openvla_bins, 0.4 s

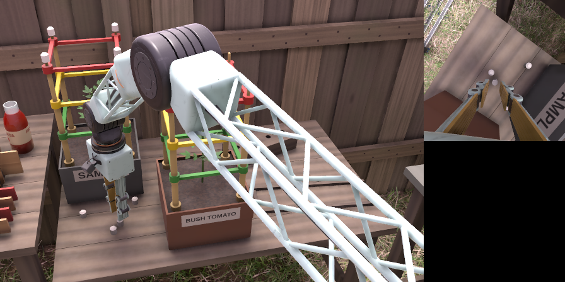R -283 205 1305, -1 81 58, -64 -45 62, 34. Base. Camera 1000, 1 -81 -58

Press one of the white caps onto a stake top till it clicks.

126 148 142 128 120 122 49 128 128 128
